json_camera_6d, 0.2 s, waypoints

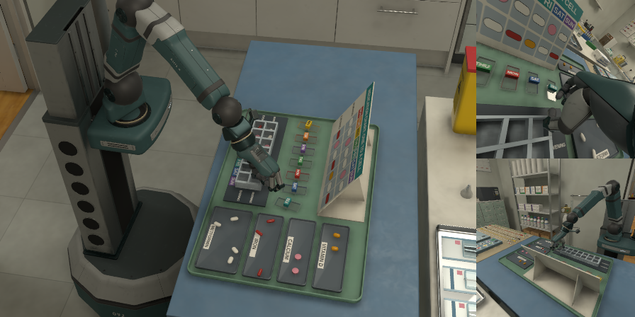R 76 73 1680, 7 70 72, 70 48 -53, 13, tips 18 27 107, 17 67 108, 6 44 74. Base. Camera 1275, -3 -71 -70
{"arm": {"position": [0.076, 0.073, 1.680], "rotation": [0.712, -0.536, 0.454, 0.699, 0.480, -0.530], "gripper": 0.013, "thumb": [0.018, 0.027, 0.107], "index": [0.017, 0.067, 0.108], "middle": [0.006, 0.044, 0.074]}, "base": [0.000, 0.000, 0.000]}

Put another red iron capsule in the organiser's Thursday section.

{"arm": {"position": [0.075, 0.107, 1.650], "rotation": [0.701, -0.559, 0.443, 0.708, 0.470, -0.527], "gripper": 0.014, "thumb": [0.017, 0.026, 0.107], "index": [0.017, 0.067, 0.108], "middle": [0.006, 0.044, 0.074]}, "base": [0.000, 0.000, -0.001]}
